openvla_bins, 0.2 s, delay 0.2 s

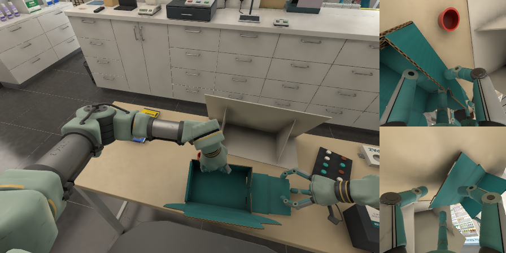R 344 219 653, -57 21 79, -80 -35 -49, 66, tips 0 -41 144, 35 20 143, -35 21 143. L 101 147 676, 24 53 81, 16 -85 51, 0, tips 0 10 132, 5 -4 132, -6 -4 132. Base. Camera 669, 0 -70 -71

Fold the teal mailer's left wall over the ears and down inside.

115 126 134 128 128 128 119 128 128 128 128 128 128 128 128 128 128 128 128 128 128 128 11 128 128 128 128 128 128 128 128 128 128 128 128
